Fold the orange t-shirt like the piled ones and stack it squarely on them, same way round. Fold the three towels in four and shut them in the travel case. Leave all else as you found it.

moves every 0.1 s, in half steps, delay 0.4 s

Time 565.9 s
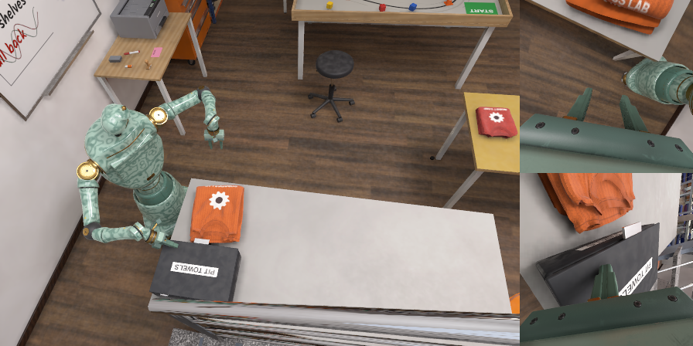C558 R359907399571570490569429490000e250885414 L400899547493598484400494503051e382859624

hold
R498510499
hold
R498512499
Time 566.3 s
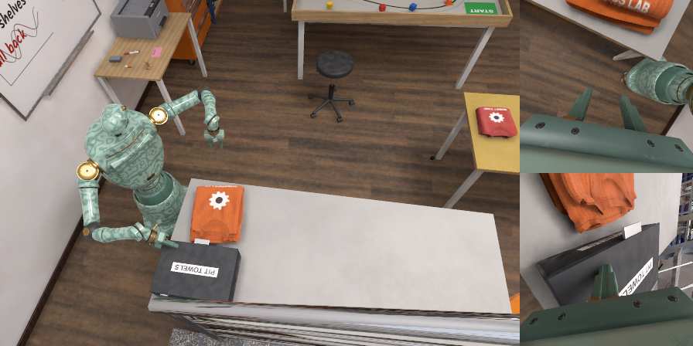C558 R359908399571570490569429490000e250886414 L400899547493598484400494503051e382859624

R498512499
R498512499
hold
hold
R498512499
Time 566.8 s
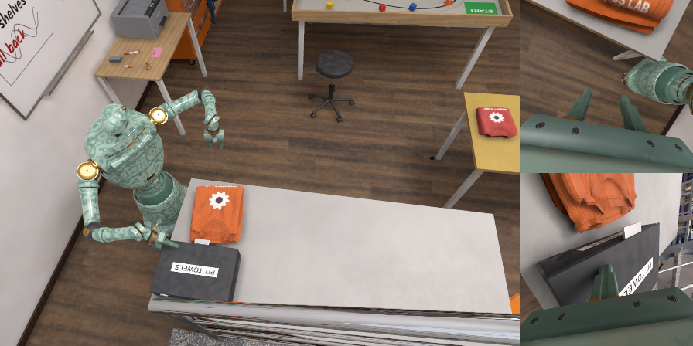C558 R359908399571570490569429490000e250886414 L400899547493598484400494503051e382859624

R498514499
R498516499
R498518499
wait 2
R490494501502500504520
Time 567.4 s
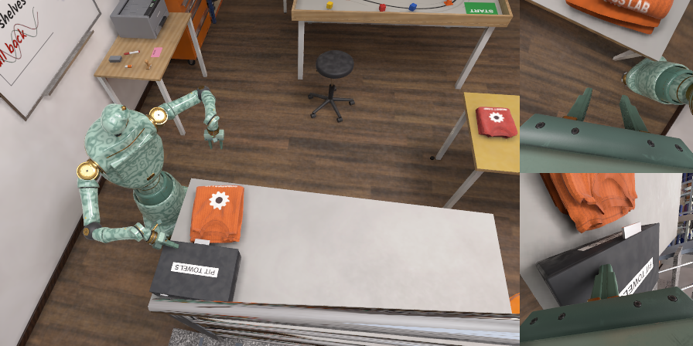C558 R359909399571570490569429491000e250886414 L400899547493598483400494503051e382859624

R483472503
R472462505
R469446506500500500540
R455454513500500500540
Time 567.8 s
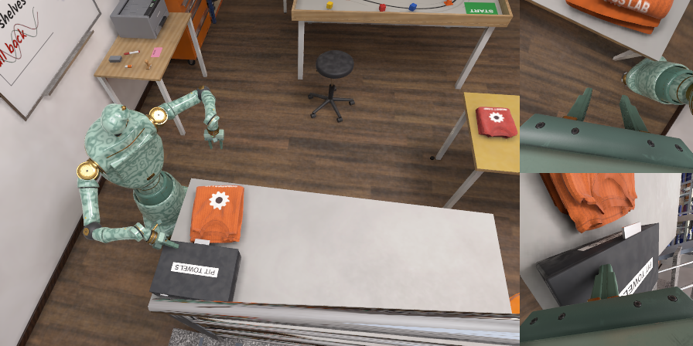C558 R359908399571570490569428491000e250887414 L400899547493598483400494503051e382859624

R437470518500500500520
R426478517
R421478517
R422478520
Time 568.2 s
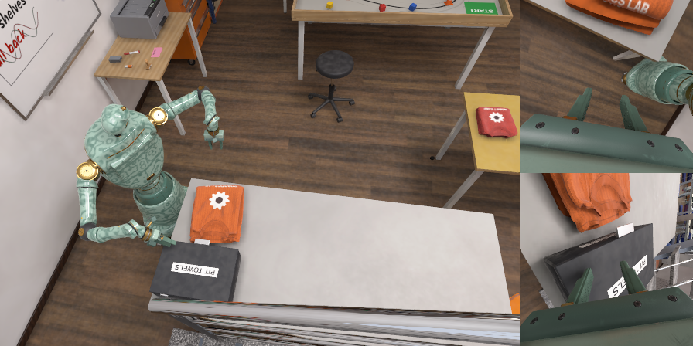C558 R353899400570570490570429490060e247882412 L400899546493598484400494504051e382859624

R423478521
R424478519
R423480518
R422480520
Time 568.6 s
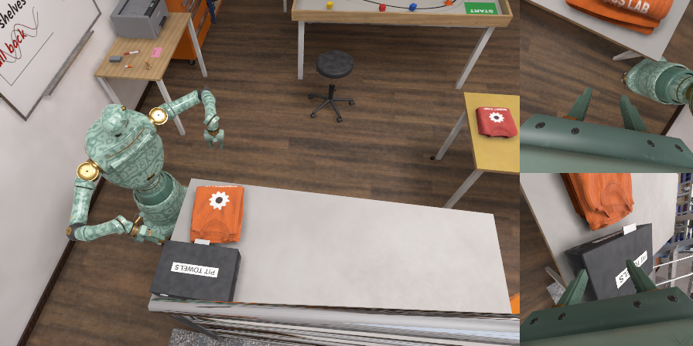C558 R338894403570570490570429490070e233879411 L400899546493598484400494503051e382859624

R427480519
R455486513
hold
R500500500
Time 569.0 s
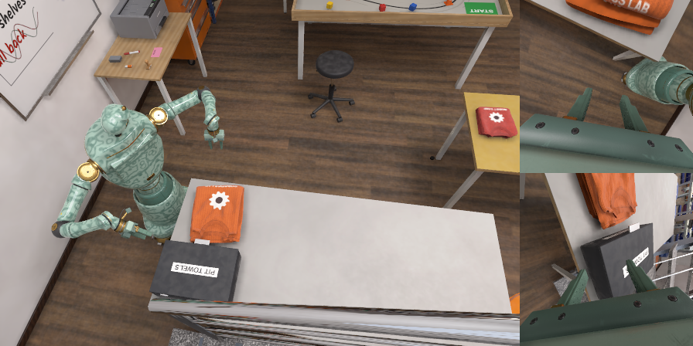C558 R322890407570570490570429490070e216873413 L400899546493598484400494503051e382859624

hold
hold
hold
hold
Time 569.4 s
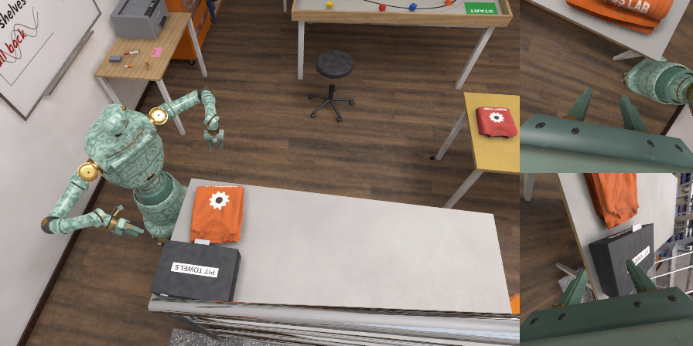C558 R314888410570570490570429490070e205866416 L400899547493598484400494503051e382859624

R500498500
hold
hold
hold
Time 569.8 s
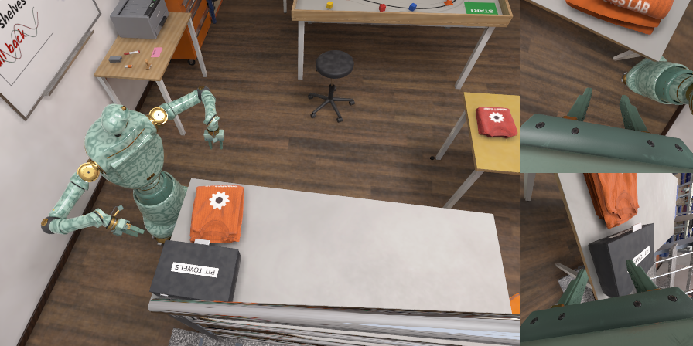C558 R314888410570570490570429490070e205866416 L400899547493598484400494503051e382859624

hold
hold
hold
hold
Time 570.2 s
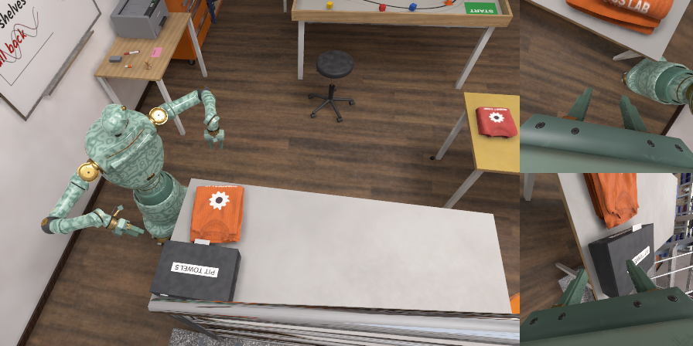C558 R314888410570570490570429490070e206866416 L400899547493598484400494503051e382859624

hold
hold
hold
hold
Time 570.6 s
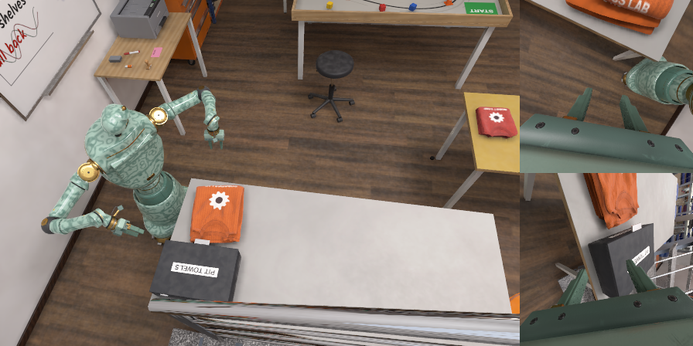C558 R314888410570570490570429490070e206866416 L400899547493598484400494503051e382859624

done
